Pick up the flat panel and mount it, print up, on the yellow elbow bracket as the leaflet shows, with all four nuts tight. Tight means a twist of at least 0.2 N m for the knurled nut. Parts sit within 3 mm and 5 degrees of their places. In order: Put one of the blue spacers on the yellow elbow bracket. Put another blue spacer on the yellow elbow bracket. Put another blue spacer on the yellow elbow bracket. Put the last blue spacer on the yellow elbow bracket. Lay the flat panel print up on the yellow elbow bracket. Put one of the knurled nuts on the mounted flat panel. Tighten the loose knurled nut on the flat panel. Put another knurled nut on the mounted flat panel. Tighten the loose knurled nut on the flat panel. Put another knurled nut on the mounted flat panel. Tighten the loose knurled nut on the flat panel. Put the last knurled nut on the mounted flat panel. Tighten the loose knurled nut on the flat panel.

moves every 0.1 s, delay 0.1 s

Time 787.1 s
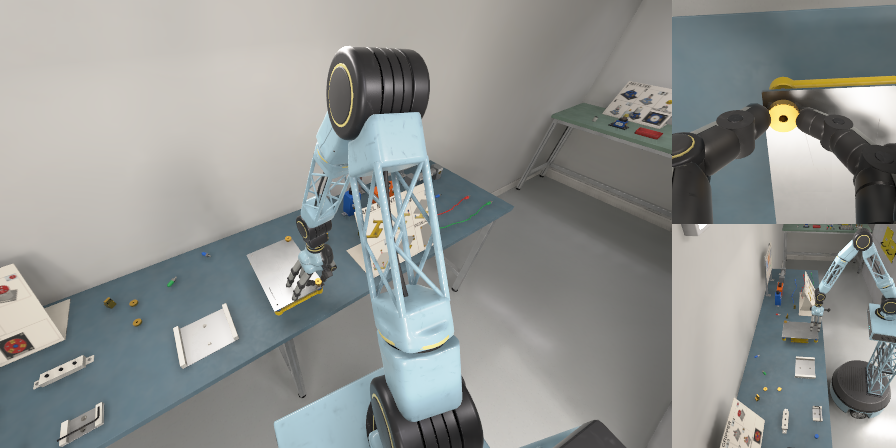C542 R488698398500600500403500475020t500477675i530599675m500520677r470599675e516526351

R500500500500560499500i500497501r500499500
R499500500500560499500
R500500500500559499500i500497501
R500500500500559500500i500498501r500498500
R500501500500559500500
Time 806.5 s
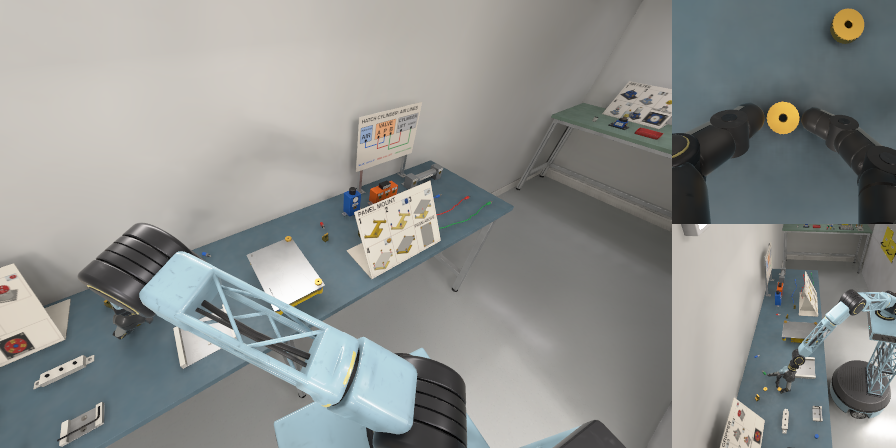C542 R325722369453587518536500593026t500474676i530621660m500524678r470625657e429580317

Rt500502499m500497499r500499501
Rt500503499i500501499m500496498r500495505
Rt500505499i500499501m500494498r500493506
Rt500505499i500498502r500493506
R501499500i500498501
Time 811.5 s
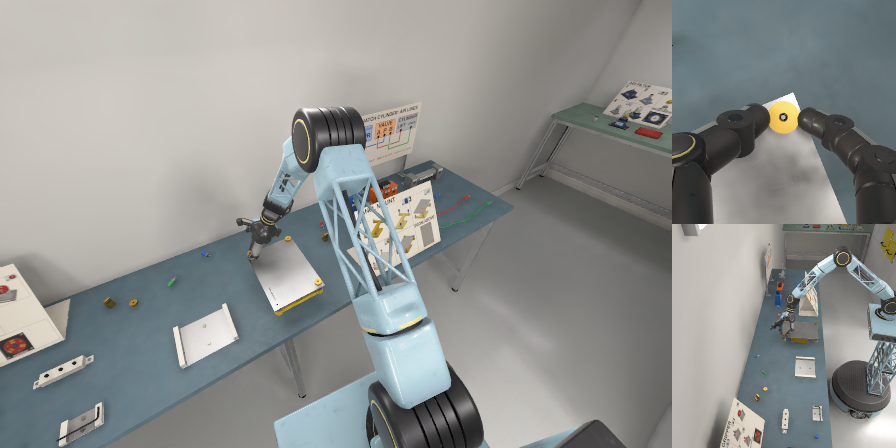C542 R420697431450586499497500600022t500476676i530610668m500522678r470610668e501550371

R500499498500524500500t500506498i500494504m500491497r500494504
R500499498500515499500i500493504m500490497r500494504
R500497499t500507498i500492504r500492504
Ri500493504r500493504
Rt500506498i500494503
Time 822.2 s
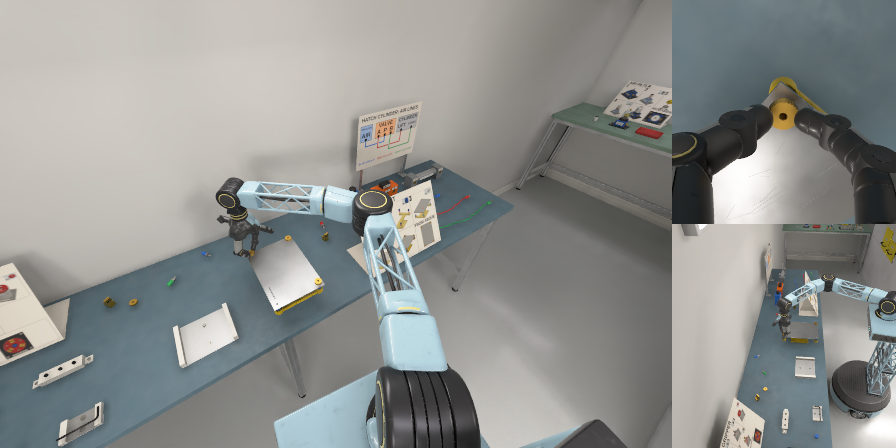C542 R419696431500600500549500587017t500479675i530616664m500519678r470616664e532624404

R500502499499542500500i500494504m500495498r500497502e501510501
R500502500499542500500i500494504r500494504
R500503500499538500500i500494504m500496499r500493505
R500502499500524500500i500497502
R500502499500511500500r500498501
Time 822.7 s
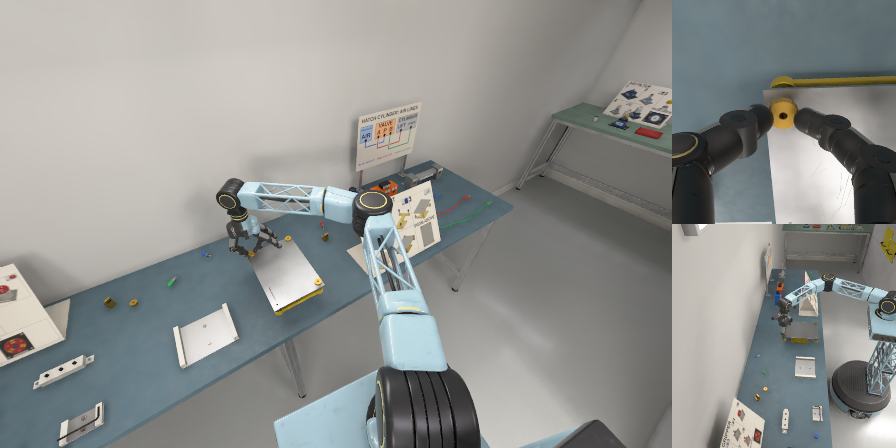C542 R419696431500600500592500539016t500479675i530608669m500519677r470609669e532625404

R500502500500506500500i500501500
R500502500500505500500t500501500i500502499m500497500r500501499
R500502499500504500500i500502498m500498500r500503498
R500502499500504500500t500499500i500503498r500504497
R500503500500505500500i500505497m500499500r500505497
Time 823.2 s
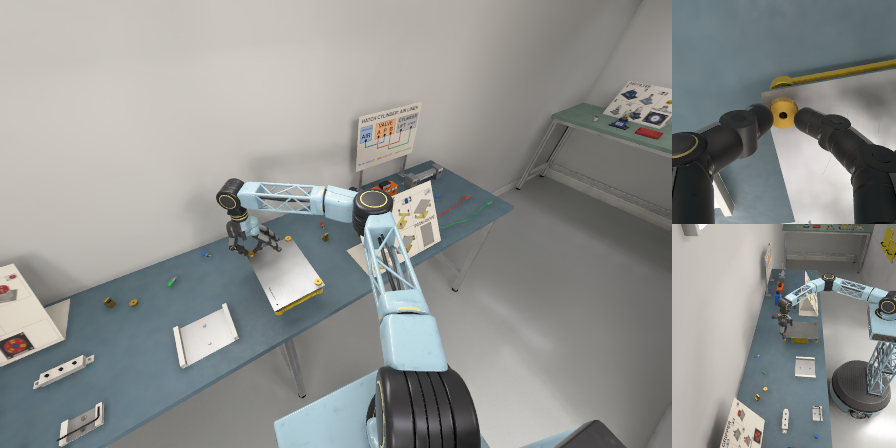C542 R419696431500600500595500530016t500479676i530611667m500519678r470611667e532625404

R500503500500505500500i500506496r500506496
R500502499500505500500i500505497r500505496
R500502499500505500500t500501500r500504497
R500502500500505500500i500501499m500498499r500502499
R500502500499504500500i500501499r500500501
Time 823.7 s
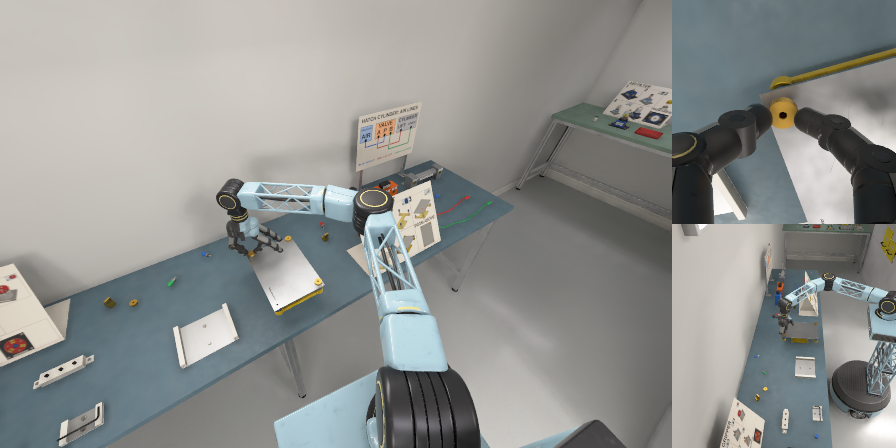C542 R419696431500600501598500521017t500478675i530618663m500519678r470618662e532624404

R500502499499504500500i500500499r500497502
R500502499500505500500t500502499i500498502m500496499r500499500
R500502499500505500500t500503499i500494504m500495499
R500502500500505500500t500504499i500492506m500494498r500502499
R500502500500505500500i500495504r500501499
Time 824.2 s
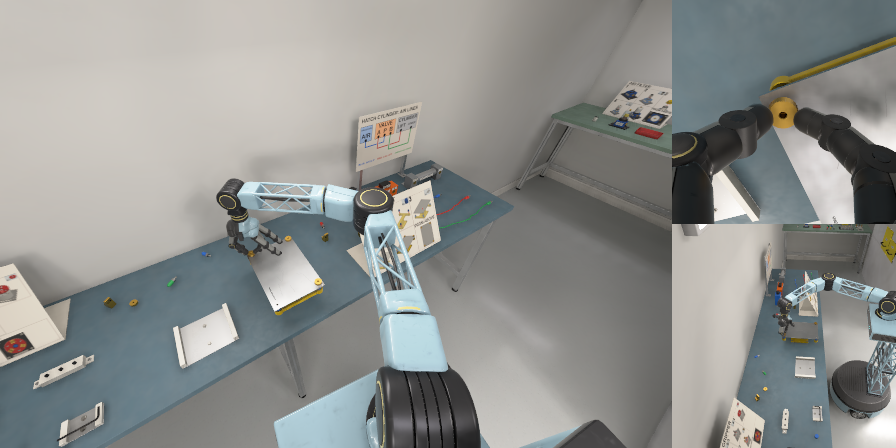C542 R419696431500600500599500512016t500479675i530614666m500518677r470612667e532624404

R500502499500505500500t500503499i500494504
R500502499500504500500i500497502m500495499r500499501
R500502500500504500500i500500499r500496503
R497502498500504500500i500499500
R496501497500504500500i500498501r500499500
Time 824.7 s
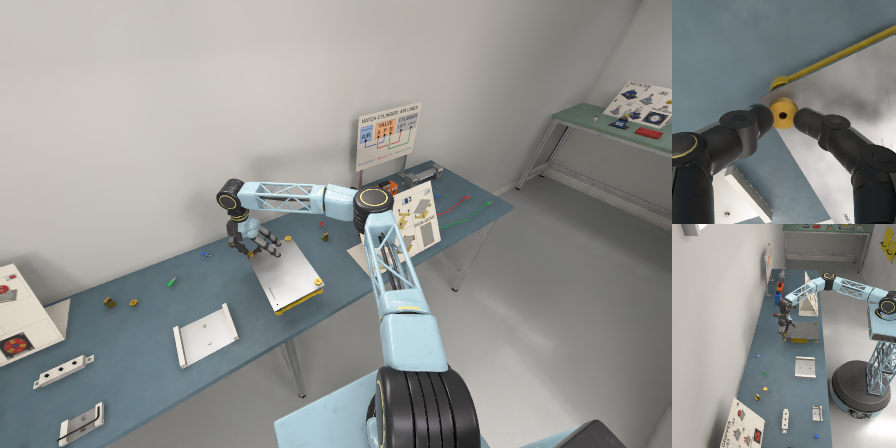C542 R419696431500600501600500503016t500479675i530608669m500518677r470611669e532623404

R497501499500504500500t500502500i500496502m500496499
R500501501500505500500t500500501i500498501r500501499
R501501502500505501500i500501500r500498501
R501501502500505501500i500504498m500496499r500498501e484404486
R502501502t500499500i500505497m500497500r500501499e485426488
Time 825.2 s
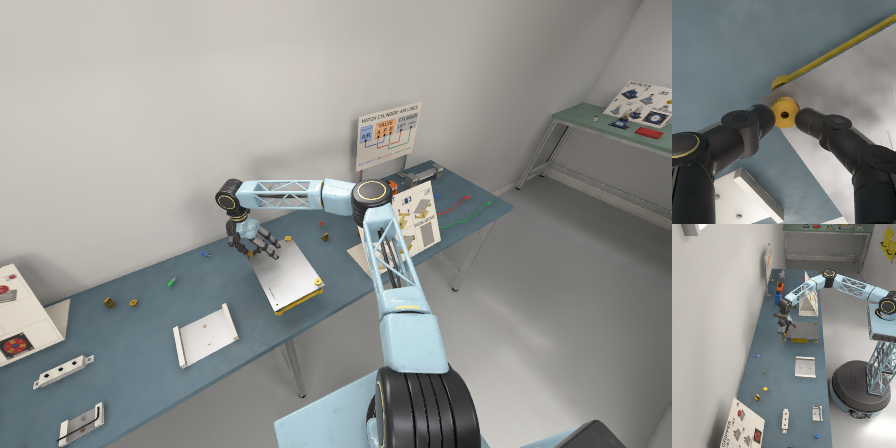C542 R419696430500600501600500496016t500480675i530608670m500520678r470609669e529608402

Ri500506496m500497500r500504497e492457491
Rt500499500i500507495m500498500r500506496e498488497
Ri500506495m500499500r500506496e501503501
R500501501500500500500i500505496r500506496
Ri500505496r500505496e500502501
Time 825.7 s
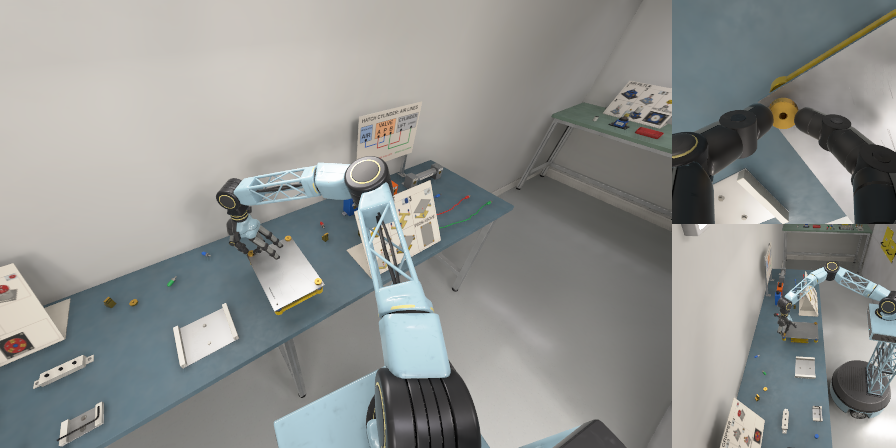C542 R419696431499600501600501493017t500479675i530615664m500519678r470615664e527597400

Ri500504497r500504497
Ri500503498
Rt500499500i500502498r500502498
Ri500502499r500501499
hold
Rt500501500r500501499
Ri500499501r500500501
Rt500502500m500498500r500498502
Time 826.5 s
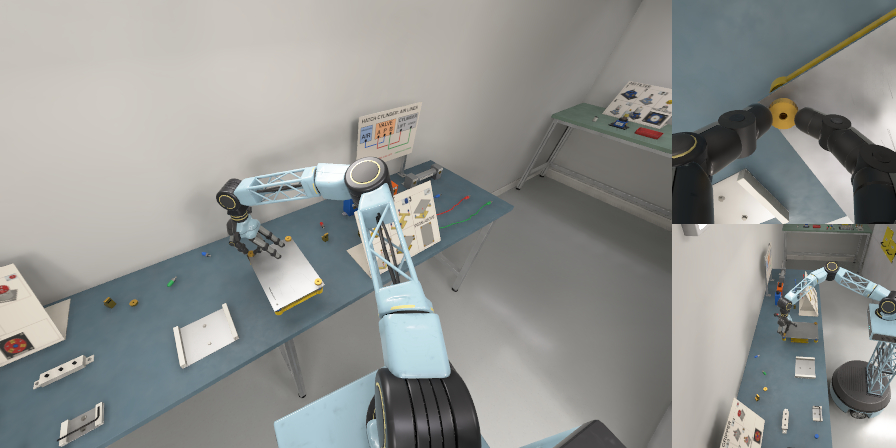C542 R419696431500600501600500493017t500478675i530622660m500519678r470621660e527597400

Rt500501500r500497503
Ri500499501m500499500
Rr500499500
Rr500502498
R501501500r500502498e491477493
R501501499500499500500m500499500r500500501
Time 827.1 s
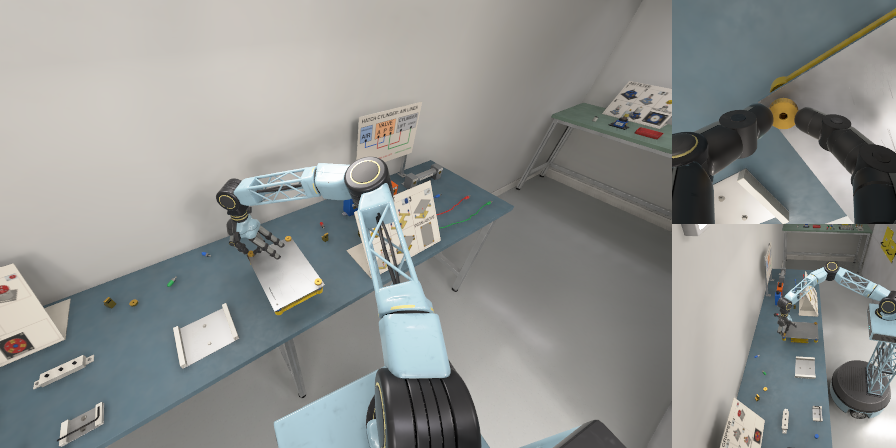C542 R419696431500600501600500493017t500479676i530621661m500519678r470618662e527597400

R500501498500494499500t500499500m500501500
R500502499499486499500r500499501
R500501500499476500500t500498500m500502500e502506502
R500501500500466500500t500498500e505512504
R501500500501459500500t500495500m500504500
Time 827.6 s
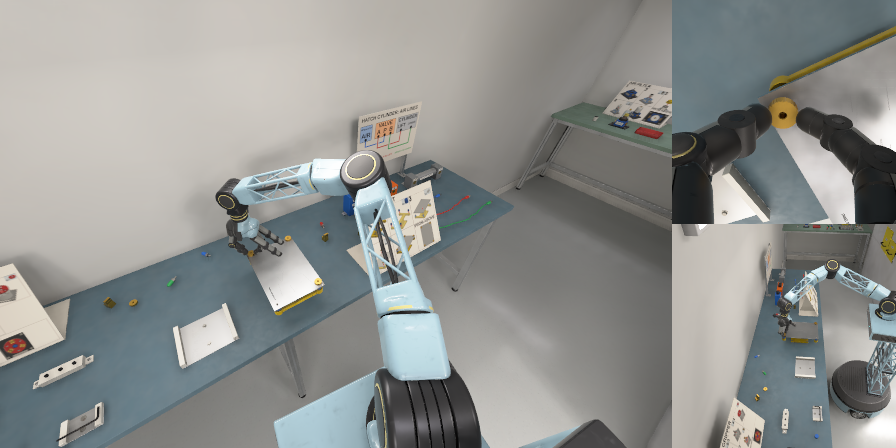C542 R419696431500600500598500517020t500477676i530621661m500521678r470618663e526594399

R500501501501456500500t500492500i500502498m500507500r500503497e504510503
R500499500500456500500t500492500i500503497m500507500r500505496e505511503
R500500501500457500500t500497500i500503497m500503500e503514504
R500500501500457500500i500505496
R500500500501457500500r500505496e502508502
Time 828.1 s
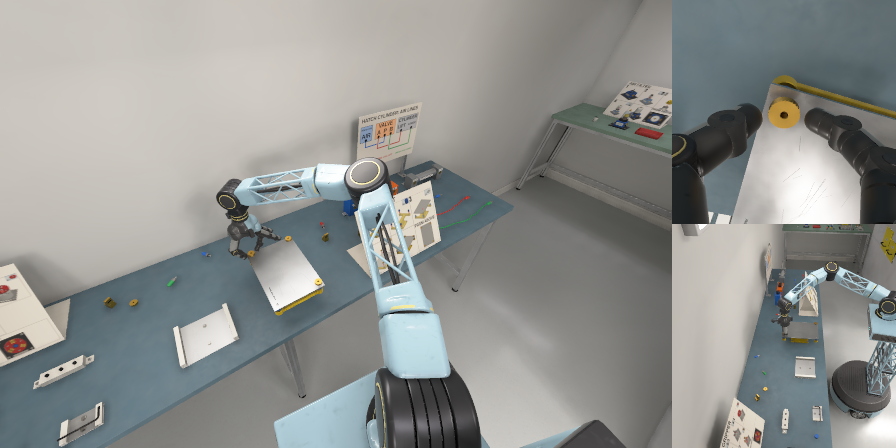C542 R419697431500600500557500582035t500469676i530620661m500528678r470620661e528599400

R499500499501457500500t500501500e502509502
R500501500501457500500
R500500501500457500500e502509502
R500499500500457500500e503510502
R499500500500457500500e501510502
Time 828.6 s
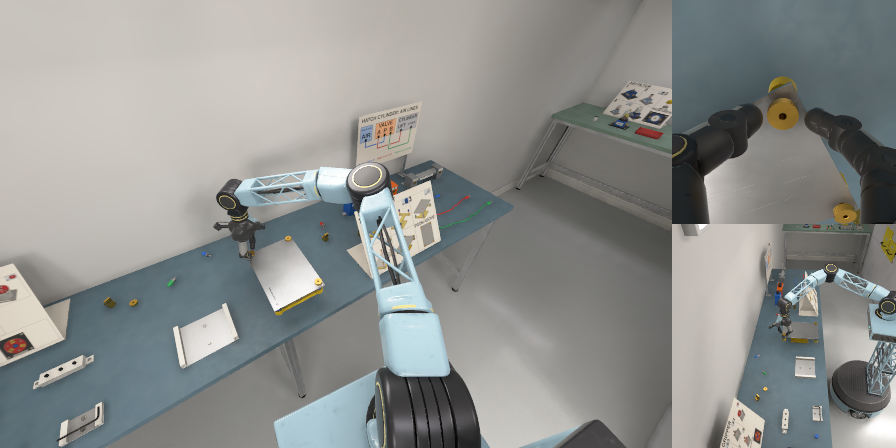C542 R419697431500600500491500600034t500470676i530625657m500528678r470624657e529602401

R499501499501457499500e500507501
R499500499501457499500e501508501
R500500499501457500500
R501501500500457500500e503506501
R500500500500457500500e502507501
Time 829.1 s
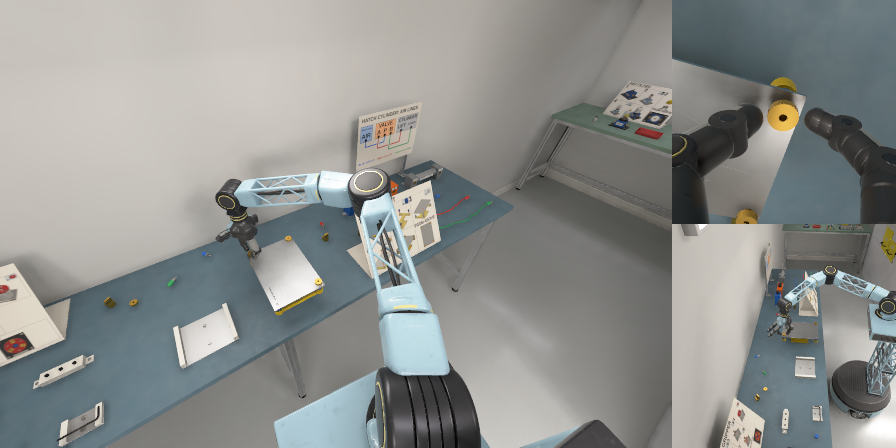C542 R419696431500600500423500564034t500470676i530625657m500528678r470624657e529607402

R500500500500457500500e502507501
R500500500501457500500e501506501
R500500500501457499500e499507501
R500501500501457499500
R500500499500457500500e501506501
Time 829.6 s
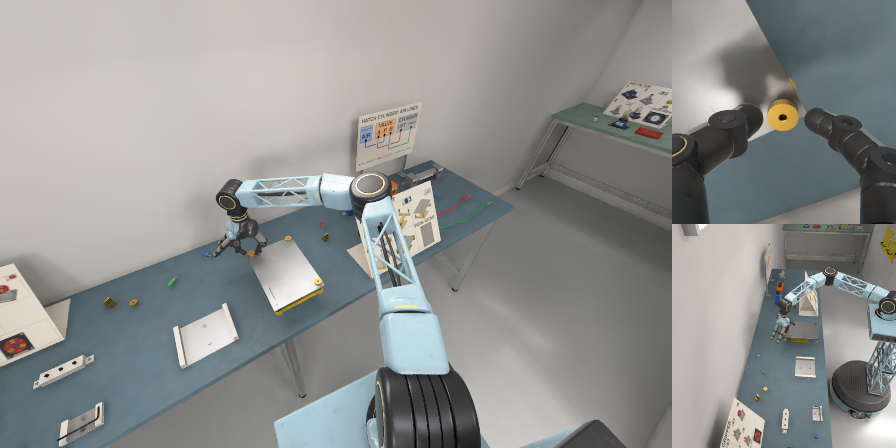C542 R419697431500600500401500483034t500470676i530625657m500528678r470624657e530611403

R501500499500457500500
R501500500501457500500e501506501
R500500500501457500500
R500500500500457500500e500507501
R500500500500457500500
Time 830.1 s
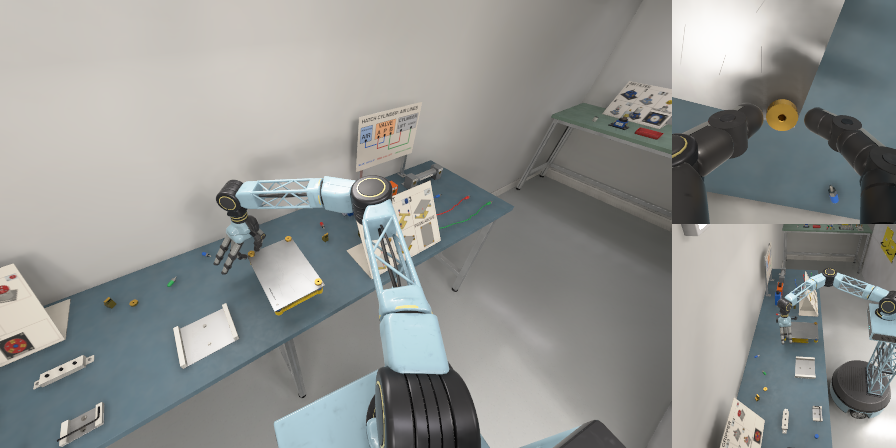C542 R419697430500600500442500418034t500470676i530625657m500528678r470624657e531613403

R500501500501457500500e502505500
R501500500501457500500e502504500
R501500499501458500500e500506501
R500500500501459499500
R500501500501459499500e500503500
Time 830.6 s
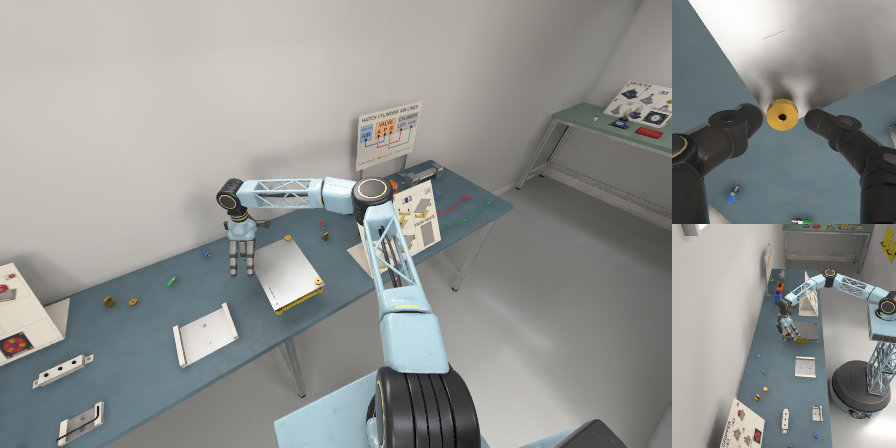C542 R419696430500600500509500400034t500470676i530625657m500528678r470624657e532615403

R500500500500458500500
R501500500500458500500e501507501
R500499501501458500500
R500500500501459500500e502503500
R500501500500462500500
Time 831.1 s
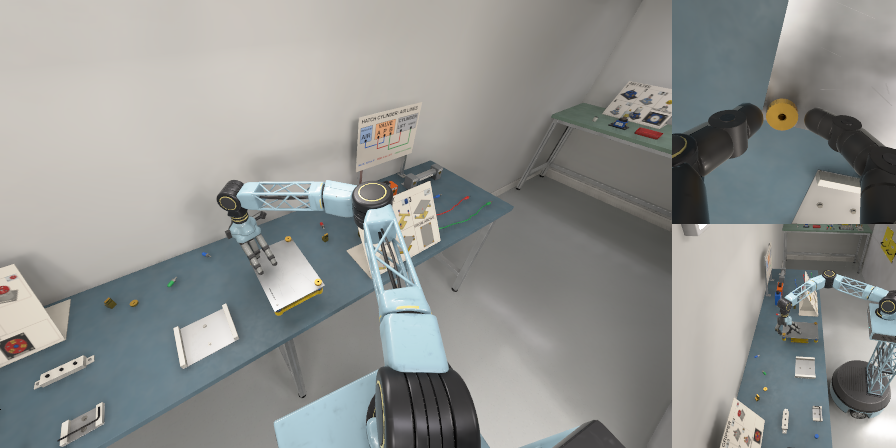C542 R419698431500600500580500440034t500470676i530625657m500528678r470624657e532618403

R500500500500469500500e500511501
R500499500500481500500e500512501
R501501500
hold
hold
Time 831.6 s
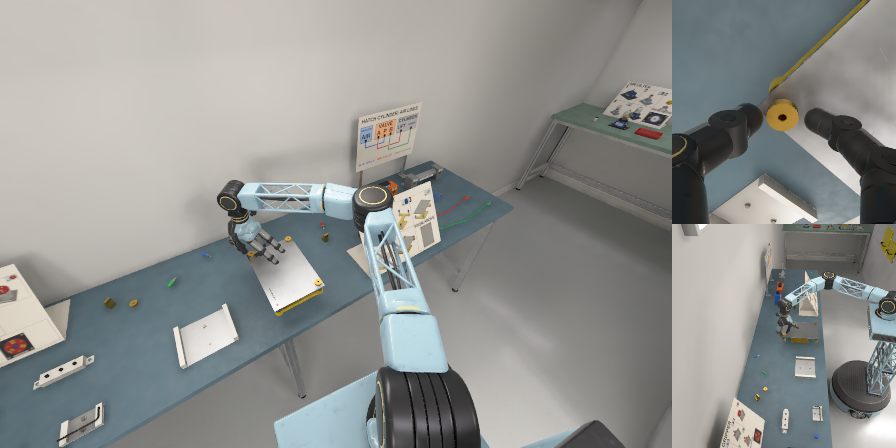C542 R420697431500600500596500473034t500470676i530625657m500528678r470624657e532620404

Rm500499500
Rt500504500m500496500
R500500500500501500500t500505500m500495500
R500500500500502500500m500495500
R500500500500503500500t500505500m500495500
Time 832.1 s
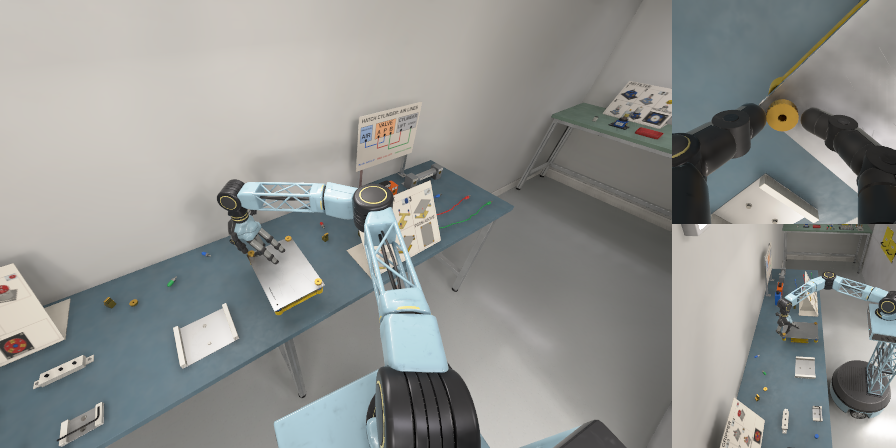C542 R420697431500600500596500472026t500474676i530625657m500523678r470624657e532620404

R500500500500504500500t500501500i500499501m500498499
R500500499500507500500t500505498i500497503m500492497r500497503e501502500
R500500499500516500500t500509496i500493506m500486494r500493506
R500500500500525500500t500511496i500492507m500484494r500493506e500501500
R500499500500534500500t500511496i500492506m500484494r500492506
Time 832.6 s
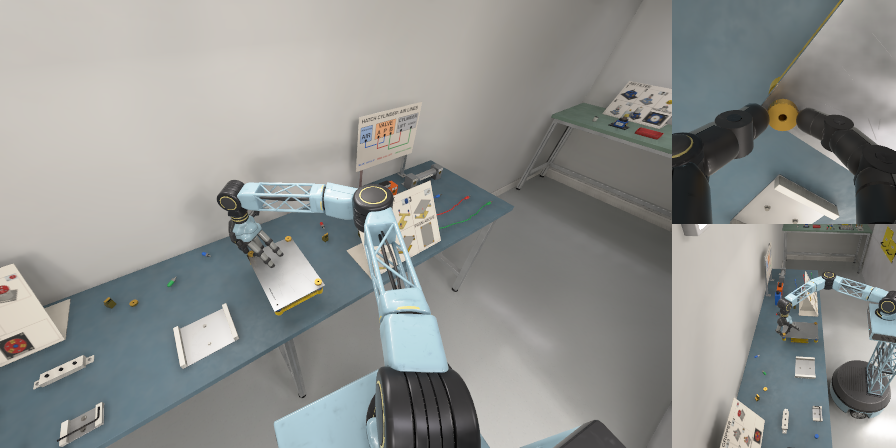C542 R419697431500600500587500451021t500476675i530619662m500520677r470619662e532621404

R500499500500539500500i500492506r500492506e499499500
R500499500500542500500i500492506r500492506
R500500500499543500500t500510497i500492505r500492505e499500500
R500500500499543500500i500493504r500492505
R500501500499542500500e499501500
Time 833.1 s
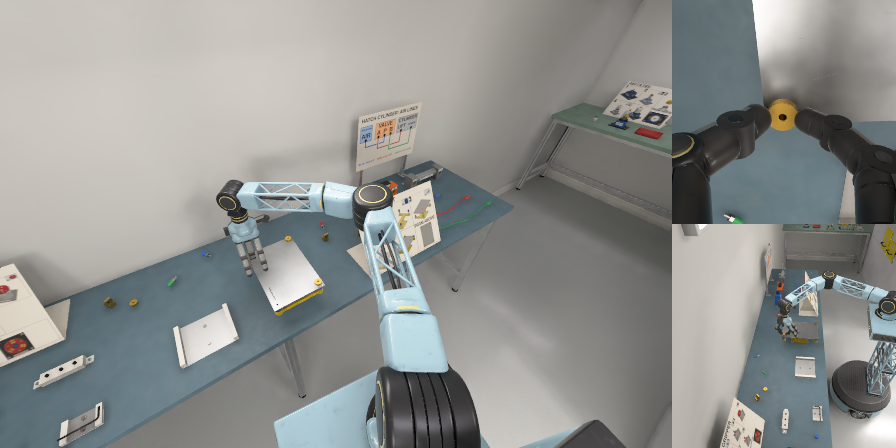C542 R419697431500600500538500407018t500477675i530608670m500519677r470608670e532619404

R500500500500542500500i500494503r500493504
R500501500500543500500t500507498i500494503m500489496r500495503e499499500
R500500500499543500500
R500501500499542501500t500503500i500499500m500494499r500501499e501499500
R500501500500542500500i500505497m500495499r500504497e499500500
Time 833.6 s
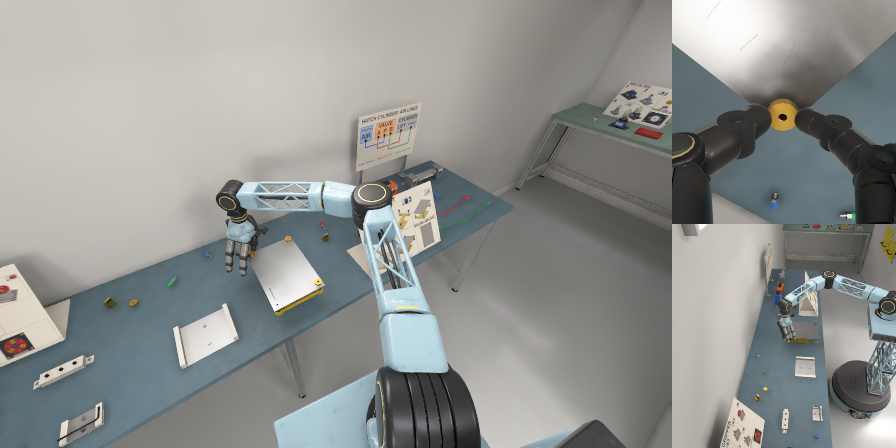C542 R419697431500600500462500407018t500477675i530600674m500519677r470601674e531618403

R500501500500543500500t500503499i500508495r500507495
R500502500499543500500i500509495r500508495e496479498
R500502499499542500500t500504499r500506496e492459495
R500501500499542500500i500504498r500504498e489451492
R500501500499543501500
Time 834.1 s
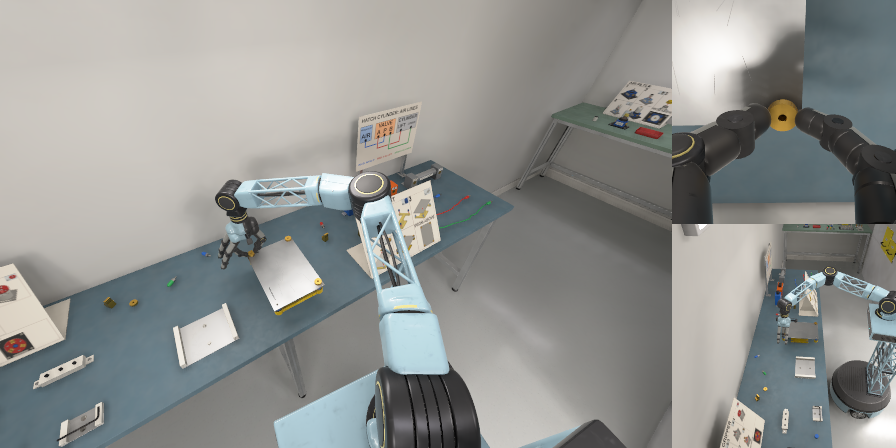C542 R419697431501600500406501467019t500477675i530610668m500519677r470610668e528604402

R500501500499543501500i500501499r500502499
R501501500499542500500e498491498
R500502500499542500500
R500502500500543500500e498493498
R501501500500544500500
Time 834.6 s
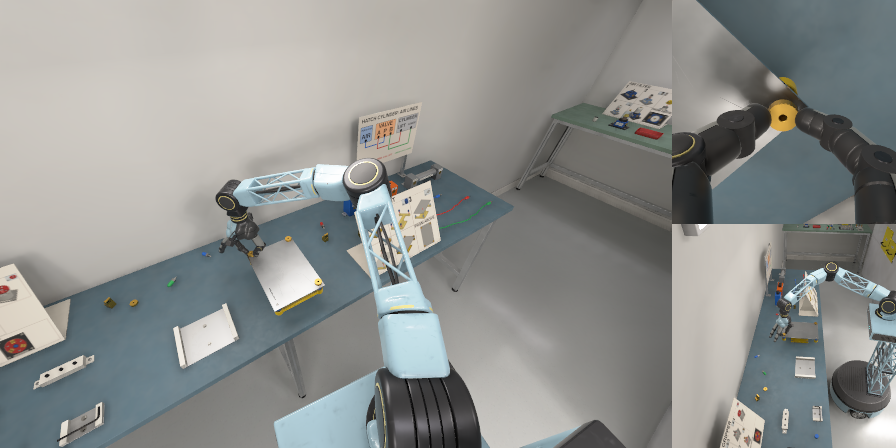C542 R419697431500600500409500542019t500477675i530611667m500520677r470612667e526597400

R501502500499544501500
R501502499499544501500t500504499i500499501m500493498r500499501e492480494
R501502499500544500500e481463486
R500503499500546499500t500505498i500497502m500491497r500497502e470450478
R501502499499547500500i500496502m500489497r500498501e464447472
